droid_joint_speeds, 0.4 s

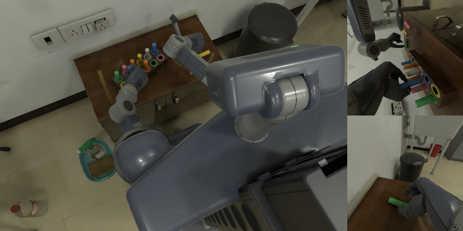R joints -17 26 -7 70 -43 -94 129, 556 -188 442, 49 -8 -87, -16 -99 0, 17, tips 15 25 124, 15 70 125, 7 44 74, -10 40 66, -21 39 59. L joints 28 -10 -24 110 43 -52 -121, 485 117 504, 84 10 -53, -13 99 -2, 5, tips 15 -33 124, 16 -61 125, 7 -45 63, -10 -42 57, -22 -41 51. Torso joints 222. Base. Camera -32 219 1479, 28 -17 -95, -43 -90 4

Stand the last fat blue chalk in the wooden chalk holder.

[0.00, 0.00, 0.00, -0.01, 0.00, 0.00, 0.01, 0.82, 0.000, 0.000, 0.000, 0.000, 0.000, 0.000, 0.000, 0.000, 0.000, 0.000, 0.000, 0.000, 0.000, 0.000, 0.000, -0.01, -0.03, 0.02, -0.06, 0.06, 0.05, -0.14, 1.00, 0.000, 0.000, 0.000, 0.000, 0.000, 0.000, 0.000, 0.000, 0.000, 0.000, 0.000, 0.000, 0.000, 0.000, 0.000, 0.000, 0.000, 0.000, 0.000]
